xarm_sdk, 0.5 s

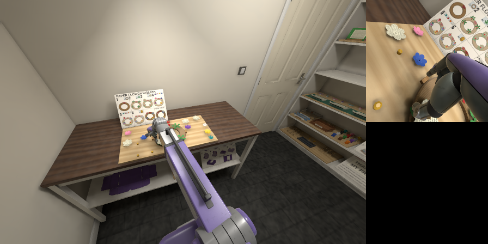R 698 100 85, 0 -1 -100, 94 33 0, 39, tips 15 8 122, 15 87 123, 6 36 87, -8 32 78, -18 32 70. Base. Camera 36 138 735, 72 -30 -62, -38 -92 0
arm.set_servo_cartesian([698.5, 99.6, 85.2, -180.0, 0.5, 109.2])
arm.set_gripper_position(354)
arm.move_thumb(14.9, 7.7, 121.8)
arm.move_index(15.3, 87.0, 122.6)
arm.move_middle(6.4, 36.1, 86.8)
arm.move_ring(-8.3, 31.6, 78.3)
arm.move_little(-18.1, 32.4, 70.2)
base.move(0.0, 0.0, 0.0)

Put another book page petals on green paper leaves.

arm.set_servo_cartesian([744.3, 204.4, 72.9, -180.1, 0.1, 118.1])
arm.set_gripper_position(355)
arm.move_thumb(14.9, 7.8, 121.8)
arm.move_index(15.3, 86.9, 122.8)
arm.move_middle(6.4, 35.9, 86.9)
arm.move_ring(-8.3, 31.6, 78.0)
arm.move_little(-17.8, 32.6, 70.7)
base.move(-0.1, -0.2, 0.0)
